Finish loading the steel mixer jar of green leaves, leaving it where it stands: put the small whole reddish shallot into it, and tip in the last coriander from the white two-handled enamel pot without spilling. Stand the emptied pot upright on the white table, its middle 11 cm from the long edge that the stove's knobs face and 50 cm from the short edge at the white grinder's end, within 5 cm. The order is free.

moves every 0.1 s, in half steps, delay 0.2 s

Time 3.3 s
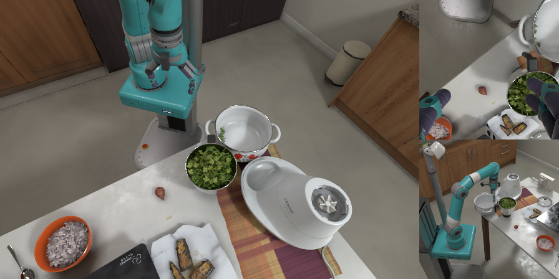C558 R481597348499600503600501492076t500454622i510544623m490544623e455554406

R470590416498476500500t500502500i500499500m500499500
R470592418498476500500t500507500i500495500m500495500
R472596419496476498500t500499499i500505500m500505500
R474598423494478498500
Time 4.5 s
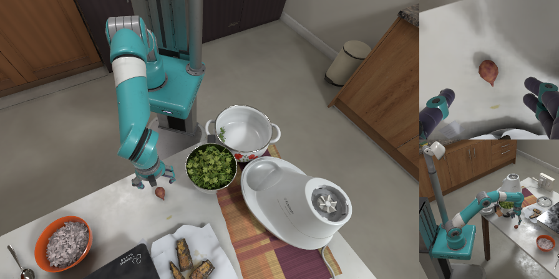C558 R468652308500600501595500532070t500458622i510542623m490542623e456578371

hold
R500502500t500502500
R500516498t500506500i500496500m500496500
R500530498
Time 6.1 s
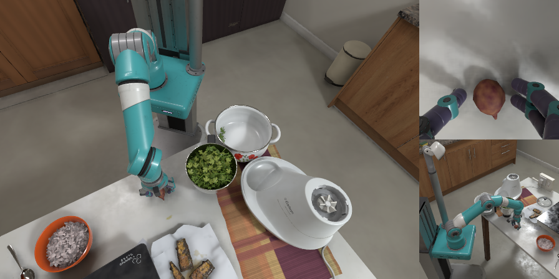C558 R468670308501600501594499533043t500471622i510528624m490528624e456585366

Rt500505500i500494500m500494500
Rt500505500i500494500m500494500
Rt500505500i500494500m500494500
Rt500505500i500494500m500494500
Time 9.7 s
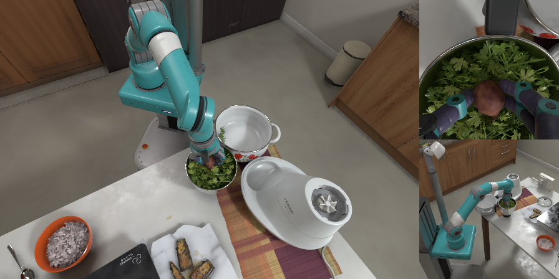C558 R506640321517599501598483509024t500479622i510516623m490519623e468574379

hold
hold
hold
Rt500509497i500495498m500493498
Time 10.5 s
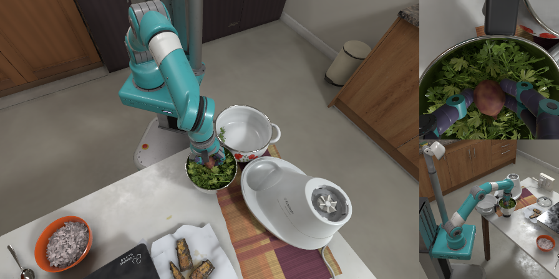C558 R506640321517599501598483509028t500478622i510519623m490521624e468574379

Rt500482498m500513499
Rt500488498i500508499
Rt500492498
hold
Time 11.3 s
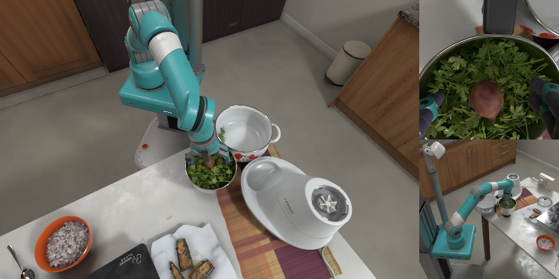C558 R506640321517599501598483509085t500447621i510546623m490547623e468574379

R488440531500504496500t500504501
R481448561500506492500t500504501
R475478591503510486500
R479512607503512480500
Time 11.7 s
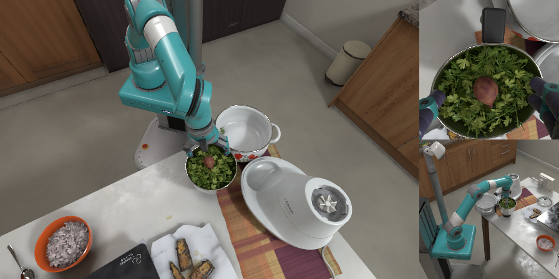C558 R505630325519598501598481507083t500449621i510547623m490547623e467570382

R487536609503510474500
R497552602501508474500
R506562588501508474500
R509558569501506480500
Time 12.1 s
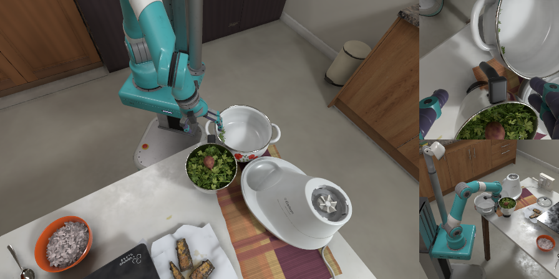C558 R502633347535594500594465499081t500451622i510547623m490547623e457557401

R506546544501504486500
R505528524500502492500
hold
hold
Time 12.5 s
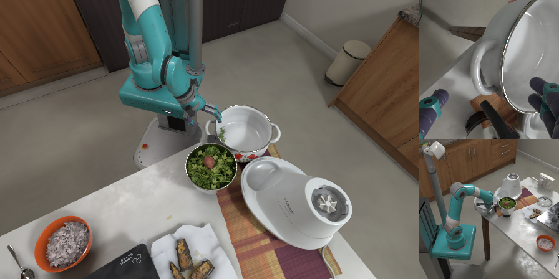C558 R504644360546589497588454496081t500451622i510547623m490547623e454554408

R500500500
hold
hold
hold
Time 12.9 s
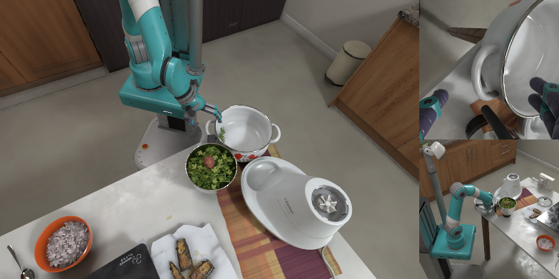C558 R504645360547588498588453496081t500451622i510547623m490547623e455554408

hold
hold
hold
hold
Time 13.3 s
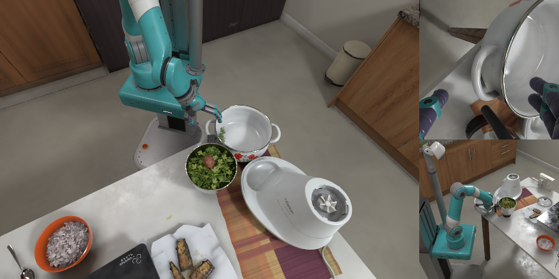C558 R504645360547588498588453496081t500451622i510547623m490547623e455554408

hold
hold
hold
R506510504500502500500t500502501i500499500m500499500
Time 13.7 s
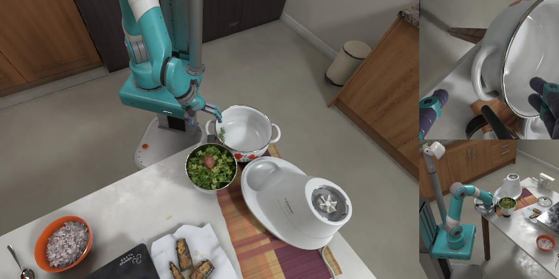C558 R504645360547588498588453496081t500451622i510547623m490547623e455554408

R512524509500506500500t500505501i500496500m500495500
R518534507t500505500
R520538503500504500500i500496500m500495500
R520540499t500502500i500496500m500495500
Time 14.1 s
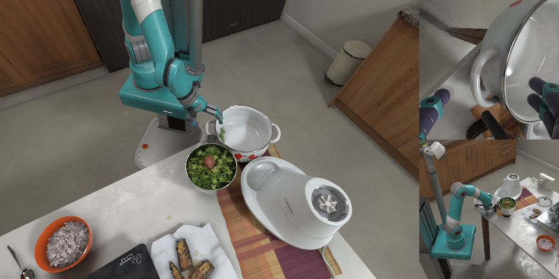C558 R506649361547588497588453493075t500455623i510544623m490544623e457555406

R520538499t500502500i500496500m500495500
R518534499t500502500i500496500m500495500
R514526499t500503500i500495500m500495500
R508514500t500503500i500495500m500495500
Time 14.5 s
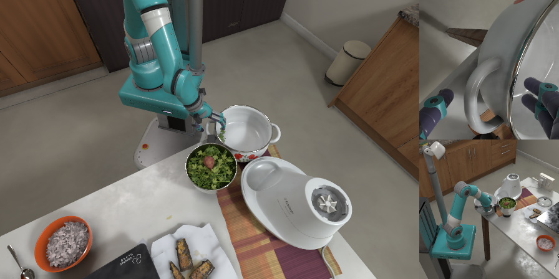C558 R510656361547588496588453492069t500457622i510541623m490539623e460557402

Rt500504500i500495500m500495500
Ri500495500m500495500
Rt500503500i500495500m500495500
Rt500503500i500495500m500495500
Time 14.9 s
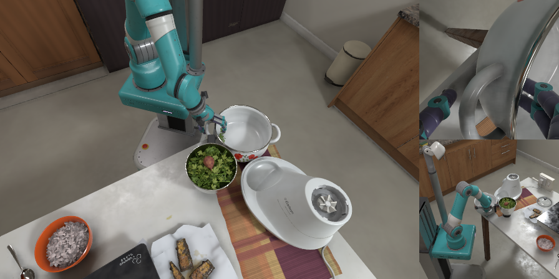C558 R512659361547588496588453492060t500461622i510535623m490534623e463558399

Rt500504500i500495500m500495500
Rt500505500i500495500m500495500
Rt500505500i500495500m500495500
Rt500505500i500495500m500495500
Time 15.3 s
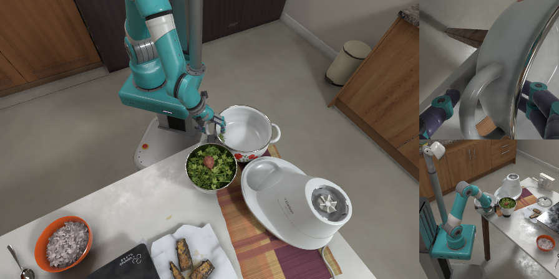C558 R512659361547588496588453492051t500464622i510530623m490529623e463558399

Rt500505500i500495500m500495500
Rt500505500i500494500m500495500
Rt500505500i500494500m500495500
Rt500505500i500494500m500495500
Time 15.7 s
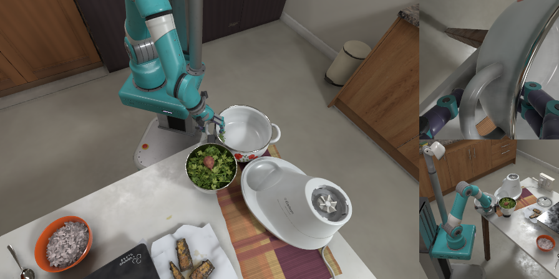C558 R512659361547588496588453492038t500471622i510524623m490522623e463558399

Rt500505500i500494500m500495500
Rt500505500i500494500m500495500
Rt500505500i500494500m500495500
Rt500505500i500494500m500495500
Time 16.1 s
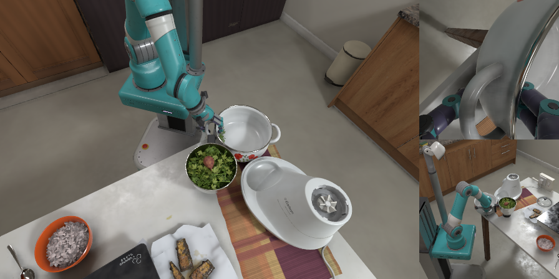C558 R512659361547588496588453492028t500475622i510518623m490518623e463558399

Rt500505500i500494500m500495500
Rt500505500i500494500m500495500
Rt500505500i500494500m500495500
Rt500505500i500494500m500494500
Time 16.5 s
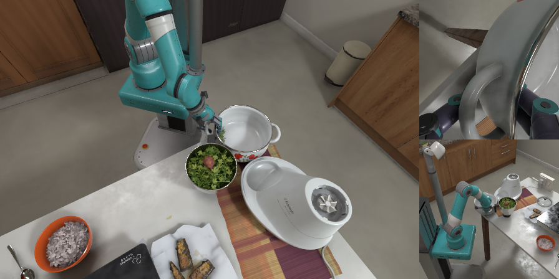C558 R512659361547588496588453492016t500481622i510512624m490512623e463558399

Rt500505500i500494500m500494500
Rt500505500i500499499m500494500
Rt500505500
Rt500509496i500490495m500493496
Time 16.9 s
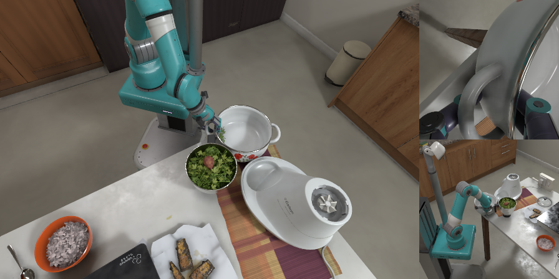C558 R512659361547588496588453492006t500487622i510507624m490507624e463558399

Rt500517491i500483492m500486492
Rt500523486i500478489m500480488
Rm500482490
hold
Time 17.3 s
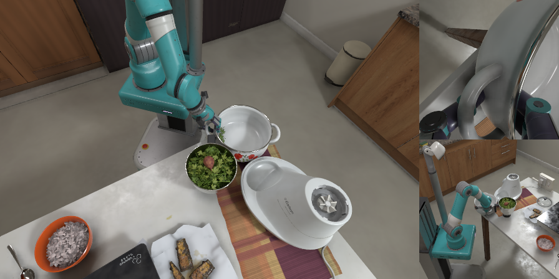C558 R512659361547588496588453492000t500490621i510505623m490504622e463558399

hold
hold
hold
hold
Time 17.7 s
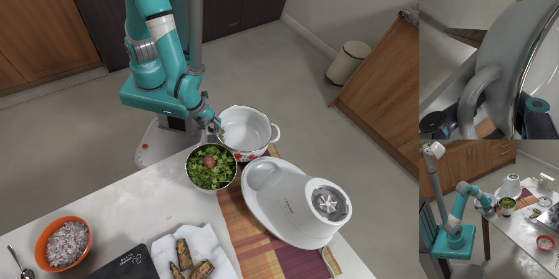C558 R512659361547588496588453492000t500491621i510505622m490504622e463559399

hold
hold
hold
hold
R498480500
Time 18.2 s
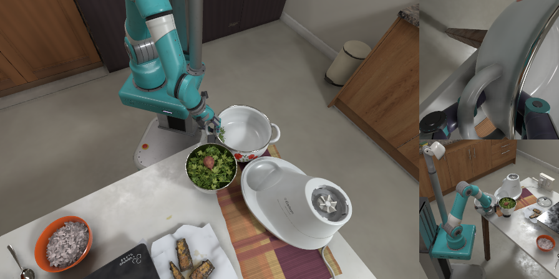C558 R512659361547588496588453492000t500491621i510505622m490504622e463559399

R500456502500502500500
R511426517500510506500
R522402533501520514500i500482491
R530392544505532520500
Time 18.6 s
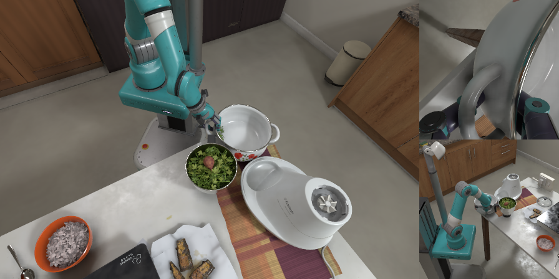C558 R512656361546589496588454492000t500490621i510504622m490503622e461557402

R534392546507544522500
R534396542509554522500
R532402540511560521500
R524410533513562519500
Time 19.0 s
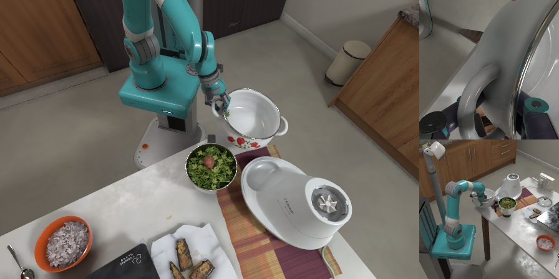C558 R517635369530595491590468471000t500490621i510504622m490503622e457553416

R519416527515562517500
R515424523515562515500
R511430519517562513500
R507434514517564511500
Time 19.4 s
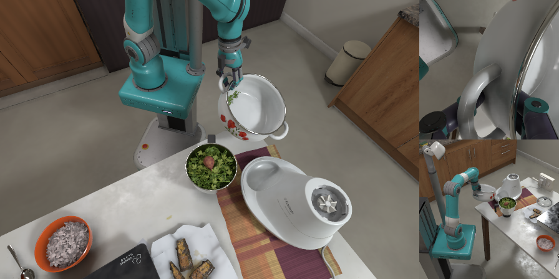C558 R521616376510599491572487432000t500490621i510504622m490503622e461553417

R506438508520564509500
R504444502520564505500
R500450498520564503500
R498454492520562501500
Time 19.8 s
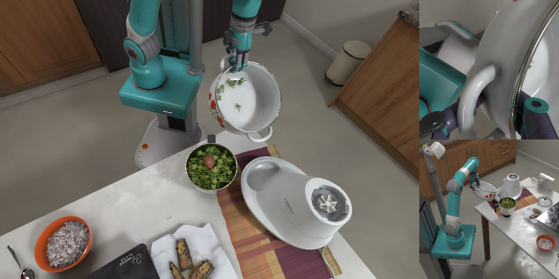C558 R523603380499600503535503406000t500490621i510504623m490503622e468556413

R497458488522562499500
R495464480522562497500
R491468476522562495500
R491470470520562491500
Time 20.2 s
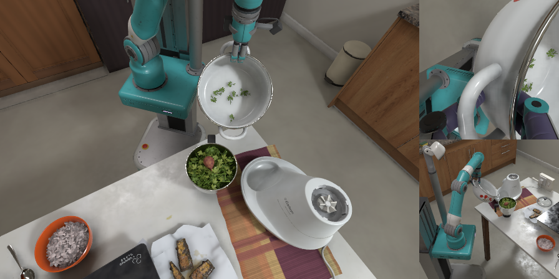C558 R523593378503598520490520403000t500490621i510504623m490503622e472559406

R492472462521562489500
R490472453519562485500
R491472447519560483500
R491470439517560481500
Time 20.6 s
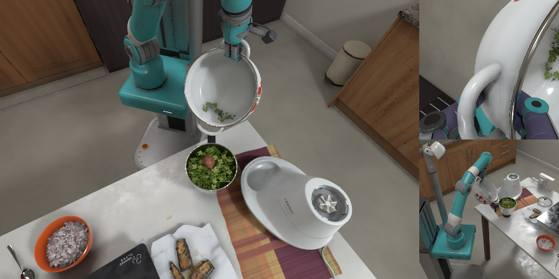C558 R522587372520593531450537422000t500490621i510504623m490503622e470561399

R493472434517558477500
R496472426515558473500
R496472420511558471500
R496474416510558468500
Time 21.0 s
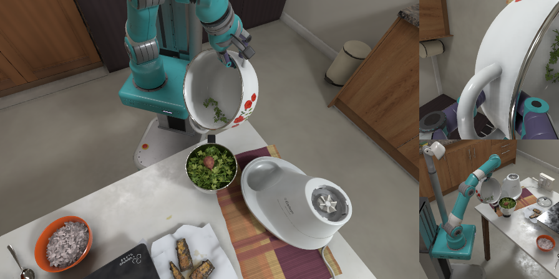C558 R521581360547583530430555456000t500490621i510504623m490503622e464561395

R496478410506558464500
R497484406502556462500
R499488404500554460500
R499494404496552460500
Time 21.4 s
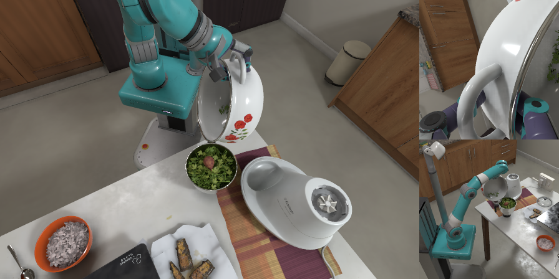C558 R521576339576564507436576494000t500491621i510504623m490503622e456559394

R497500408492550462500
R496504426490540469500
R497504448491528478500
R497500474495516488500
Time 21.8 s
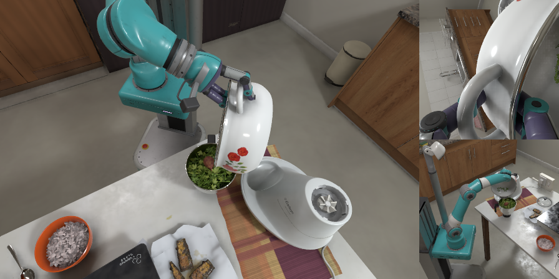C558 R521575320588544480458590510000t500491620i510505623m490504622e454559395

R498498492
hold
hold
Rt500519489i500480489m500481489
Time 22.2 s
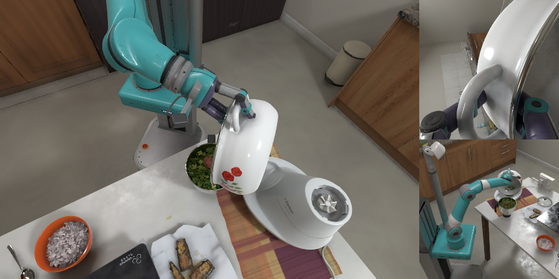C558 R520575312588534466469594512000t500492620i510505623m490504622e453558395

R500498502
hold
R500496504
hold
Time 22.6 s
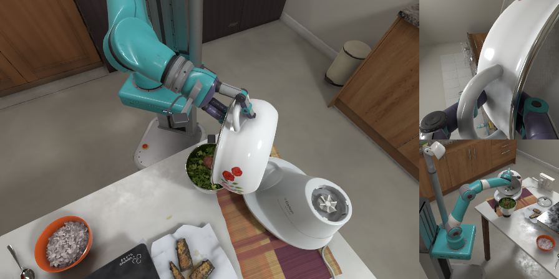C558 R520575313588534466468594512000t500492620i510505623m490504622e453558395

hold
hold
hold
hold
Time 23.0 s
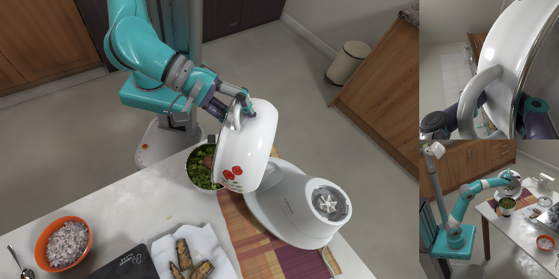C558 R520575313588534466468594512000t500492620i510505623m490504622e453558396

hold
hold
hold
hold
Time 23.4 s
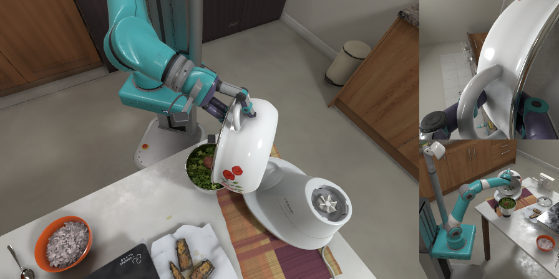C558 R520575313588534466468594512000t500492620i510505623m490504622e453558396

hold
hold
R482502507495500486500
R461506512491502476500
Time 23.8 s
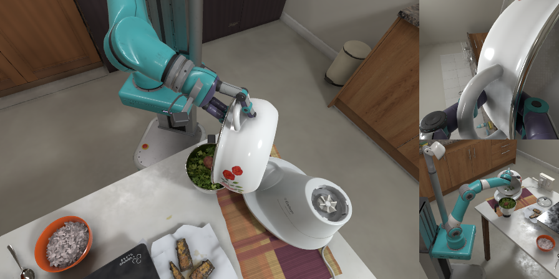C558 R520575313588534466468594512000t500492620i510505623m490504622e453558396

R445510519490502467500
R441514523488500463500t500518490
R439518523486500461500
R441520521484500463500
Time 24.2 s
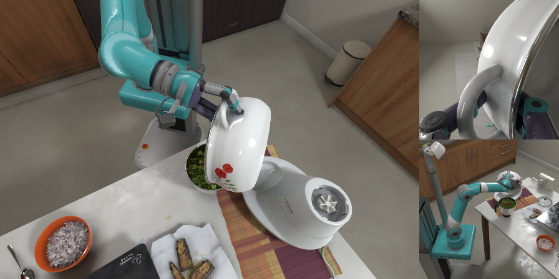C558 R512577316592516464486599506000t500492620i510505623m490504622e449556401

R449520519486500467500
R459518516489498471500
R463518514491498474500
R465520514491498474500
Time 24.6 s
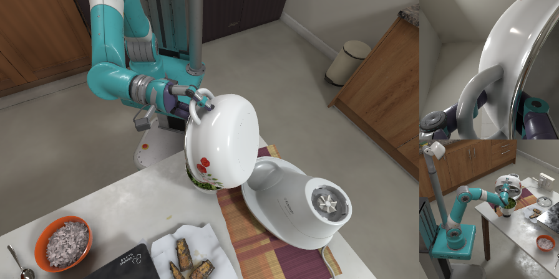C558 R502580320593492463507600497000t500492620i510505623m490504622e446556400

R465522514489498473500
R465522514489498473500
R467524512489498473500t500516492i500479488m500480488
R469526512489498473500
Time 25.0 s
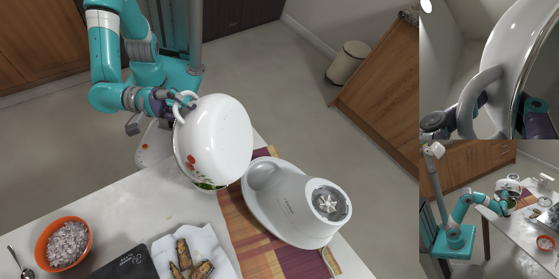C558 R494585323590474464524597490000t500493619i510505623m490504622e444558395

R469526512491498474500
R469524512491498474500
R473524513491498476500
R478522509491498478500
